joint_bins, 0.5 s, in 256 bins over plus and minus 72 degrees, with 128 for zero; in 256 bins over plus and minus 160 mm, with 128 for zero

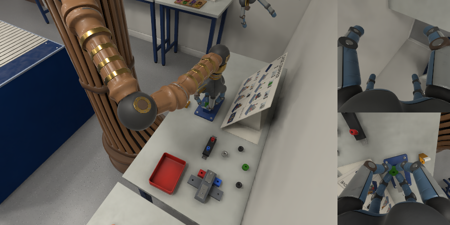R joints 37 63 -103 112 61 -89 -38, 546 -52 114, 0 0 -100, -43 90 0, 22, tips 0 -21 178, 21 0 178, 0 21 177, -21 0 178. L joints 86 76 -95 133 31 -94 95, 612 537 357, 52 49 -70, -40 -59 -70, 195, tips 0 110 179, 110 0 179, 0 -110 179, -110 0 179. Torso joints 505. Base. Camera 654 -721 845, -27 57 -78, 90 43 0

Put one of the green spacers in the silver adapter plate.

121 127 131 125 128 127 132 9 128 128 128 128 128 128 128 128 128 128 128 128 128 128 128 128 128 128 128 255 128 128 128 128 128 128 128 128 128 128 128 128 128 128 128 128
